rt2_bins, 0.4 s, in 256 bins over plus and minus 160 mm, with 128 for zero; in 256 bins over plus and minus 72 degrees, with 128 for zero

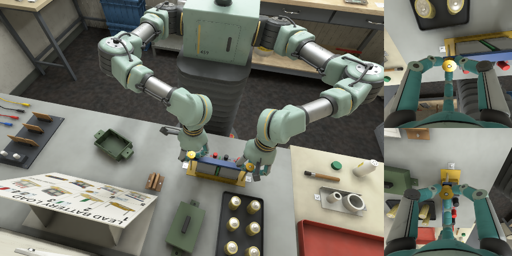R 522 -2 133, 1 0 -100, -89 46 0, 24, tips 0 -23 147, 16 8 146, -17 8 147. L 524 204 132, 0 0 -100, 40 -92 0, 24, tips 0 23 147, 16 -9 146, -17 -7 146. Base. Camera 859 58 776, -56 -11 -82, -22 98 2

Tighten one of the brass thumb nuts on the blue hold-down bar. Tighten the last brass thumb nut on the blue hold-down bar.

0 130 131 128 128 127 61 239 128 128 128 128 128 128 128 128 128 132 128 128 128 128 61 239 128 128 128 128 128 128 128 128 128 128 128 128
